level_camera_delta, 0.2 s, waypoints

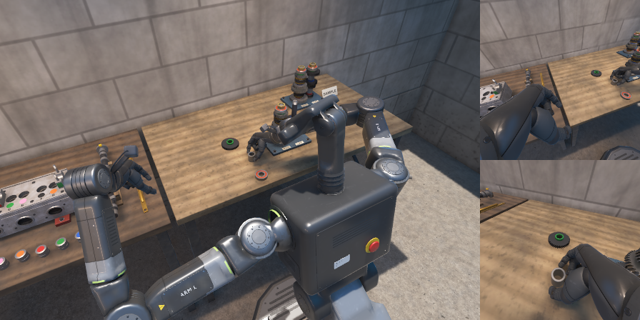R 11 811 925, -45 86 -22, -43 0 90, 28, tips 15 17 124, 15 76 125, 7 43 75, -10 40 66, -21 39 59. L -285 586 560, 45 87 22, 44 0 -90, 27, tips 15 -18 124, 15 -76 125, 7 -43 74, -10 -40 66, -21 -39 59. Base. Camera 842, -3 67 74, 100 5 0

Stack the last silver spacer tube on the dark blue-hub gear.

R500506499501500500498t500501500i500499500m500500499r500500500l501500500 L500500499500500500499t500500500i500500500m500500499l499500500 B500501500
